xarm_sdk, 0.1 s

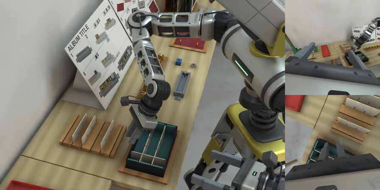R 426 -82 88, 43 2 -90, 4 -100 -1, 24. L 356 286 357, 67 -73 -14, -74 -62 -28, 110. Base. Camera 687 748 1051, -25 -71 -66, -95 31 4
right.set_servo_cartesian([425.7, -81.8, 88.4, -179.7, -25.8, 2.4])
right.set_gripper_position(182)
left.set_servo_cartesian([355.8, 285.9, 356.7, -116.9, -71.8, -111.9])
left.set_gripper_position(850)
base.move(0.0, 0.0, 0.0)

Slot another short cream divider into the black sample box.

right.set_servo_cartesian([437.8, -98.7, 87.4, -179.7, -25.8, 11.9])
left.set_servo_cartesian([355.9, 286.0, 356.6, -117.0, -71.8, -111.8])
base.move(-0.1, 0.0, 0.0)
